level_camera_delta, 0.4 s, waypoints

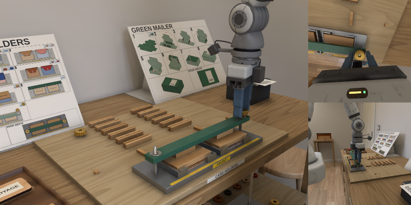R 216 278 733, 0 100 0, 59 0 81, 40. Base. Camera 1191, -1 33 94, 100 2 0

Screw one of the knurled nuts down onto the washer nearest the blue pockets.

R499500500500389500500
